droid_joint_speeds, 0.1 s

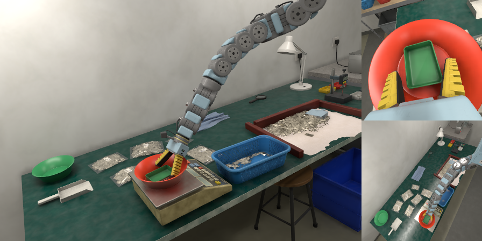R joints -125 24 -20 -9 -72 2 -132, -588 173 887, -69 -7 -72, -10 100 0, 92. Torso joints 446. Base. Camera -957 -754 1503, 42 83 -37, 86 -50 -13

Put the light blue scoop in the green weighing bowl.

[0.52, 0.11, -0.40, -0.07, 0.15, -0.05, 0.15, 0.00, 0.000, 0.000, 0.000, 0.00]
